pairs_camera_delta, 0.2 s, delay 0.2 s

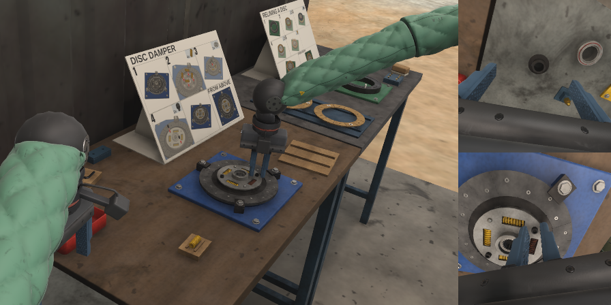R 73 48 1286, -13 87 48, 99 14 0, 18. L -246 173 726, -12 87 48, -31 43 -85, 110. Camera 707, 12 -87 -48

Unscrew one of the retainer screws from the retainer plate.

R: position x=+0 y=+0 z=+0 rotation rx=-6.2 ry=+43.4 rz=+24.2 | L: position x=+0 y=+0 z=+0 rotation rx=+0.0 ry=+0.1 rz=+0.0
